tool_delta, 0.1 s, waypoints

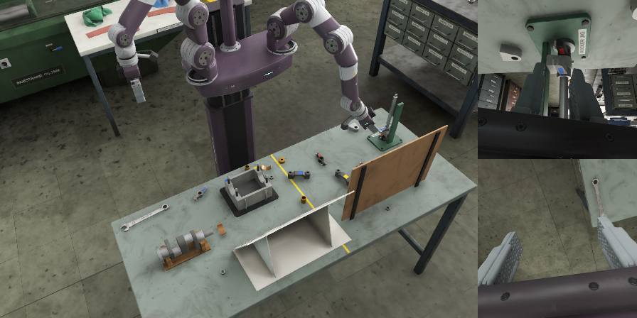R -431 862 1161, 0 100 0, 33 0 -94, 94. L 515 1244 1308, 59 79 16, -15 -8 98, 32. Base. Camera 1364, -5 73 68, 100 7 0

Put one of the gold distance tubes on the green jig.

R500501500500500500500 L552477470495511510512 B500500500
